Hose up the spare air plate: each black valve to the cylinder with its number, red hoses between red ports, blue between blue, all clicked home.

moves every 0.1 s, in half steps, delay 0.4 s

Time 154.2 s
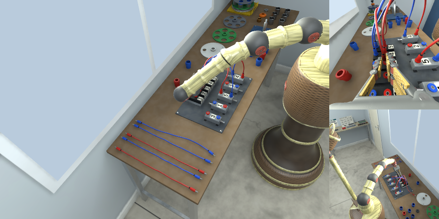C552 R526772508544552573584506445012e584679471

hold
hold
hold
hold
hold
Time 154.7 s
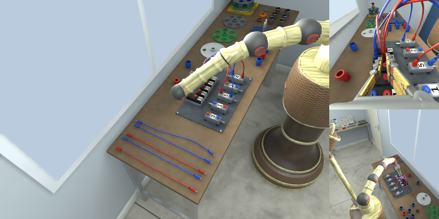C552 R526769508548550572584500445012e584680472

R503498500503500503500
R503500500504500505500
R503504497506500508500
R505508496507500512500
R506508498507498512500
R506504501506500508500
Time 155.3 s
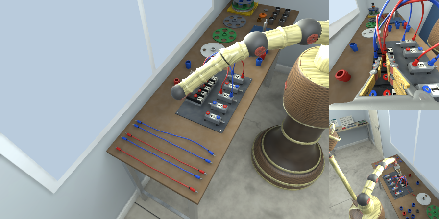C552 R526769508547550573584502445012e584680472

R505504503
R505506506
R506506508
R507506505
R505504503
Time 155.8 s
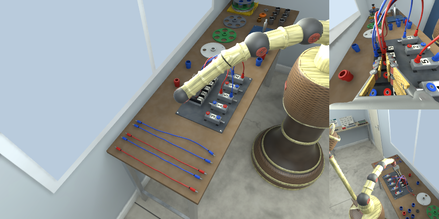C552 R526771507543549576583511446012e585680470

R504506502
R504506502
hold
hold
R504496502497498500500
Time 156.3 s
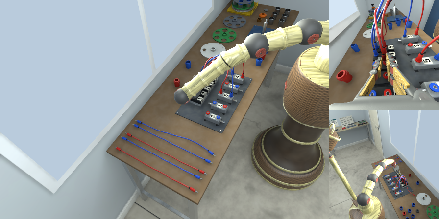C552 R526773508543548576583511446012e584681470

R503490503495498497500
R503478503491500492500
R503468503491502489500
R504470502492500491500
R504480502494500492500
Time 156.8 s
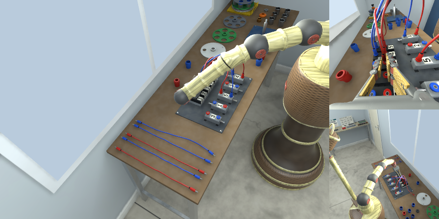C552 R526774508543548576583511446012e584682470

hold
hold
R504496502
hold
hold
